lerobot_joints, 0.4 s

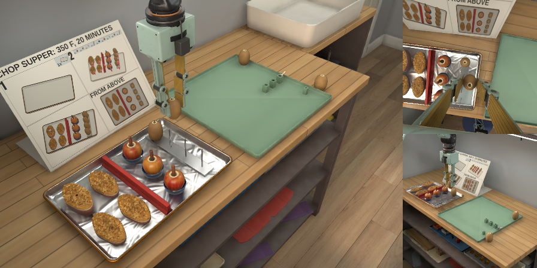R joints -21 43 88 -1 49 19, 839 300 156, 1 -1 -100, 5 -100 1, 44. Torso joints 158. Camera 211 810 728, 54 -53 -65, -71 -71 -1
{"j1.pos": -20.7, "j2.pos": 43.2, "j3.pos": 87.9, "j4.pos": -1.3, "j5.pos": 48.8, "j6.pos": 18.8, "grip.pos": 25, "t1.pos": 157.7}

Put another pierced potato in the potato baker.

{"j1.pos": -22.1, "j2.pos": 44.0, "j3.pos": 87.5, "j4.pos": -0.1, "j5.pos": 48.7, "j6.pos": 19.1, "grip.pos": 21, "t1.pos": 157.7}
